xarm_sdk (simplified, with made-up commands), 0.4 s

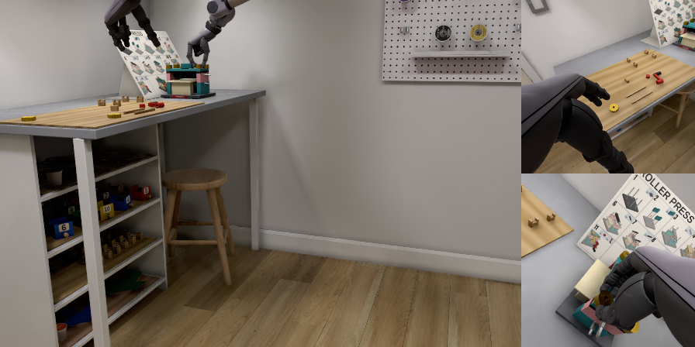R 356 -502 935, -1 1 -100, 99 11 -1, 19, tips 15 29 124, 22 63 126, 5 63 125, -12 42 56, -28 39 51. L 160 200 1010, -12 -41 -91, -98 22 3, 96, tips 15 10 124, 26 -104 125, 5 -104 126, -11 -40 66, -27 -38 59. Base. Camera -584 1329 998, 34 -91 -24, -94 -35 -1
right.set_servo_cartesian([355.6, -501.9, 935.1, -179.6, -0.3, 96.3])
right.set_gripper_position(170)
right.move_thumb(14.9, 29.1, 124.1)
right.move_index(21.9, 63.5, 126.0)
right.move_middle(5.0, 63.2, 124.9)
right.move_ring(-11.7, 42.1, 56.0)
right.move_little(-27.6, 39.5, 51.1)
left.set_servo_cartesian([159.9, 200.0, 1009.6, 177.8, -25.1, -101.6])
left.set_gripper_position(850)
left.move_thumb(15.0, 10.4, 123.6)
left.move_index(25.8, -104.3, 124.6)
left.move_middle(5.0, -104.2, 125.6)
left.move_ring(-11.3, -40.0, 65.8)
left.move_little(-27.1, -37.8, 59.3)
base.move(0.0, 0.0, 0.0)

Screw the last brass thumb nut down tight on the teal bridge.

right.set_servo_cartesian([355.2, -502.4, 934.9, -180.1, 0.1, 55.5])
right.set_gripper_position(37)
right.move_thumb(16.7, 43.3, 120.0)
right.move_index(20.9, 52.8, 122.9)
right.move_middle(5.0, 58.6, 123.0)
right.move_ring(-11.6, 42.3, 55.7)
right.move_little(-27.4, 39.7, 50.8)
left.set_servo_cartesian([160.0, 199.9, 1009.7, 177.9, -25.2, -101.5])
left.move_thumb(15.2, 11.1, 123.3)
left.move_index(25.9, -104.6, 125.4)
left.move_middle(5.0, -103.5, 125.7)
left.move_ring(-11.5, -40.3, 65.3)
left.move_little(-27.3, -37.7, 59.4)
base.move(-0.1, -0.1, 0.0)
